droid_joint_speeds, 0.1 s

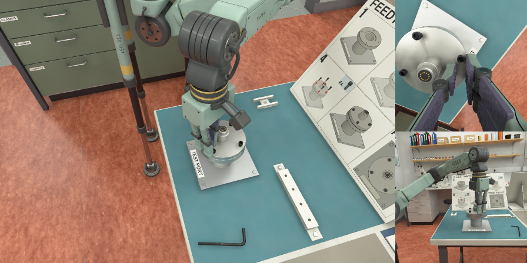R joints -62 115 76 99 63 98 -76, 691 55 106, 1 0 -100, 57 -82 0, 13. Torso joints 580. Base. Camera 1041 -27 591, -62 11 -78, 19 98 -2

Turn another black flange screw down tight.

[0.08, -0.02, 0.08, -0.26, 0.08, 0.05, 0.19, 0.89, 0.000, 0.000, 0.000, 0.00]
